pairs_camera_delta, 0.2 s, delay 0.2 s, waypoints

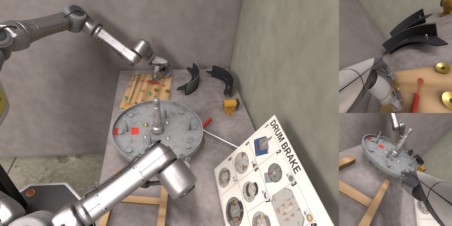R 17 243 829, 0 75 66, 12 -65 75, 39, tips 31 105 101, 29 155 105, 5 166 110, -19 156 105. L -38 -198 1445, 0 76 65, -89 29 -34, 19, tips 16 -26 122, 17 -75 123, 7 -47 80, -11 -43 71. Base. Camera 804, 0 -76 -65

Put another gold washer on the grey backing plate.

R: position x=+0 y=+1 z=+0 rotation rx=-0.4 ry=-0.1 rz=+0.1 grip=-1 thumb thumb_x=+0 thumb_y=+0 thumb_z=+0 index index_x=+0 index_y=+0 index_z=+0 middle middle_x=+0 middle_y=-2 middle_z=+2 ring ring_x=+0 ring_y=+0 ring_z=+1 | L: position x=+0 y=+1 z=+1 rotation rx=+0.3 ry=+0.1 rz=+0.6 grip=-6 thumb thumb_x=+1 thumb_y=-4 thumb_z=+0 index index_x=+1 index_y=+5 index_z=+0 middle middle_x=+0 middle_y=+0 middle_z=+0 ring ring_x=+0 ring_y=+0 ring_z=-1 | base forward=+0 left=+0 turn_left=+0.0
